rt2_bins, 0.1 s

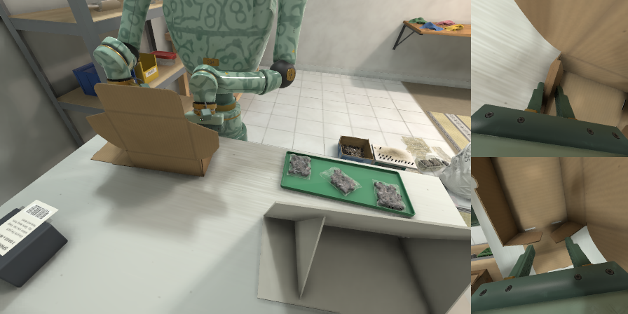R 407 -189 910, 12 2 -99, 99 5 12, 60. L 416 52 860, 34 3 -94, 16 -99 2, 23. Base. Camera 903 255 1297, -73 -15 -66, -22 98 1

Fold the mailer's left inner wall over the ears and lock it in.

0 128 128 128 128 128 128 116 128 125 131 128 128 122 209 128 128 128
